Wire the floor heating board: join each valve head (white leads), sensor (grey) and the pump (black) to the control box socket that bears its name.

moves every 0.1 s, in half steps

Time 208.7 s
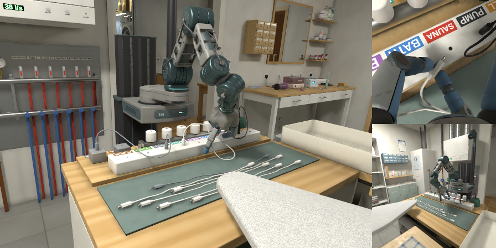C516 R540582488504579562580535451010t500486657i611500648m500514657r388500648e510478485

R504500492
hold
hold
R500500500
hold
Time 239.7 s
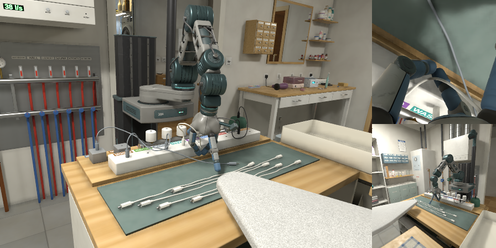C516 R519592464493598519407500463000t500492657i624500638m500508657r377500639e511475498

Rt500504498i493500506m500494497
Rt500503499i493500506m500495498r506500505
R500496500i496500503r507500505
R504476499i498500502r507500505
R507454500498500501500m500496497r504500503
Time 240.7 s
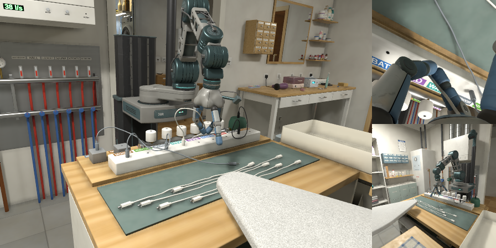C516 R523570467497600509404500471000t500493657i612500648m500508657r393500651e508464518

R541406526481532496500i493500505r507500504
R545424521487532499500i494500504r507500504
R543446515496526501500i496500502
R543458510500524500500i499500500
R548460511502524499500i499500500
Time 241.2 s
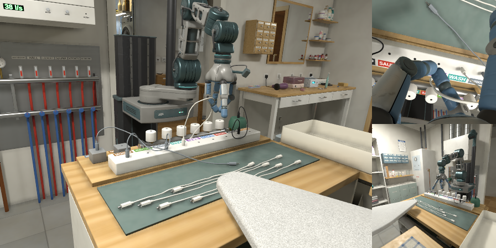C516 R534551472500600499400500498000t500493657i604500653m500508657r402500656e508460535

R568466515502528499500i497500502r501500500
R590478512500534500500i495500502
R599500511500534500500i496500502
R593522513500528500500
R572542510500520500500i497500501
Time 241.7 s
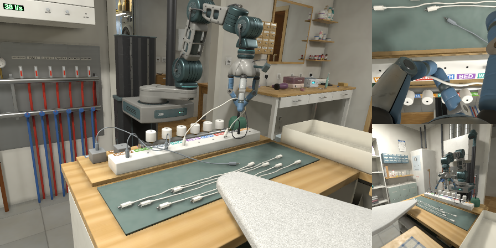C516 R556548475499600500403499525000t500493657i600500655m500508657r403500656e517463532

R550550510499512498500
R525534505499506498500
hold
hold
hold
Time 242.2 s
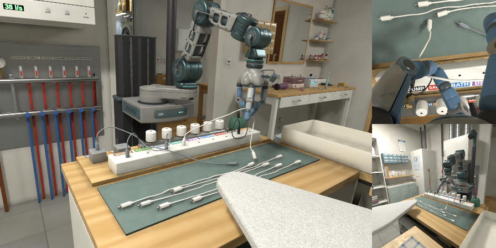C516 R562555476500600500405500531000t500493657i597500656m500508657r403500656e521465530

hold
hold
hold
hold
hold
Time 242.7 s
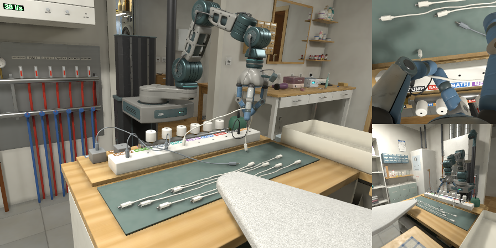C516 R562555476500600500405500531000t500493657i597500656m500508657r403500656e521465530

hold
hold
hold
hold
hold
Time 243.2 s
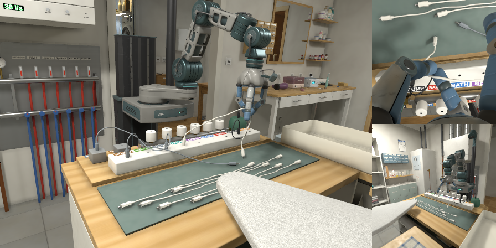C516 R562555476500600500405500531000t500493657i597500656m500508657r403500656e521465530

hold
hold
hold
hold
hold
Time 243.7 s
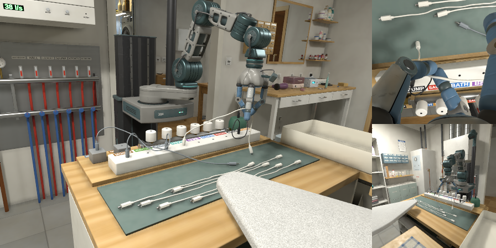C516 R562555476500600500405500531000t500493657i597500656m500508657r403500656e521465530

hold
hold
hold
hold
hold
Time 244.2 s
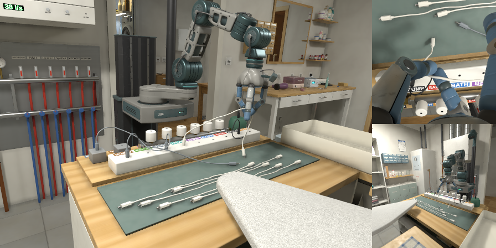C516 R562555476500600500405500531000t500493657i597500656m500508657r403500656e521465530

hold
hold
hold
hold
R493506478500506500500
